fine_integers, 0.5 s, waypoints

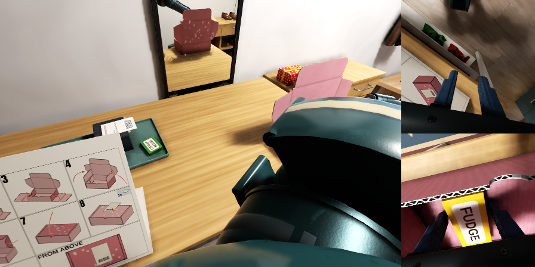R 29 -735 821, 19 -9 -98, 43 90 0, 67. L 335 228 941, 1 -1 -100, 0 100 -1, 33. Base. Head -50 42. Camera 83 -64 1317, 48 -57 -67, -77 -64 0
2915,-73544,82130,6471,28648,-695,6650,33455,22823,94059,27,31346,-142,3329,0,0,0,-8723,7327

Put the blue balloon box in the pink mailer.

4490,-70903,91394,6767,29929,-297,6650,33457,22808,94060,29,31348,-137,3329,-4,-10,4,-8705,7327
